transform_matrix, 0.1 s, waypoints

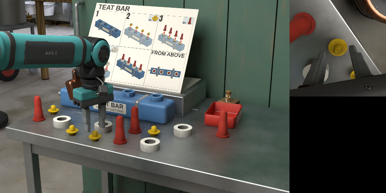R 482 -1 48, 0 0 -100, -95 32 0, 40. Camera -518 -839 583, 79 52 -32, 55 -84 -1
matrix: -0.315 -0.949 -0.004 0.482 -0.949 0.315 0.002 -0.001 -0.001 0.004 -1.000 0.048; gripper: 0.040

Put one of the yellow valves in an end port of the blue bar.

matrix: -0.315 -0.949 -0.002 0.482 -0.949 0.315 0.003 -0.001 -0.002 0.003 -1.000 0.030
